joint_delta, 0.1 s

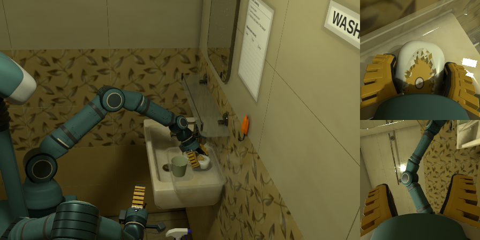R joints 30 30 23 138 90 71 -82, 425 -41 181, 25 94 21, 6 20 -98, 75. L joints 18 45 -2 76 30 35 97, 720 310 38, 51 -39 -77, -61 -79 0, 66. Torso joints 14. Camera 352 -1001 1092, 17 83 -53, 99 -16 5

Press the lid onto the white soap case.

R500500500500500500500499 L511502508506501500482464
